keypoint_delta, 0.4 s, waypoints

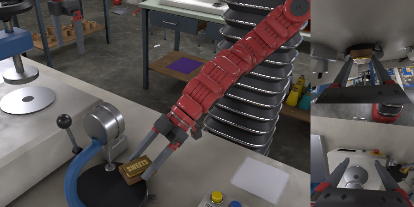R -249 317 797, 0 100 0, 82 0 -58, 80. L -32 512 501, -64 66 -39, 52 0 -85, 55. Camera 1367, 1 55 84, 100 -1 0

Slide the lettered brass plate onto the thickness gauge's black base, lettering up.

R500500500 L454508476503498501507498480
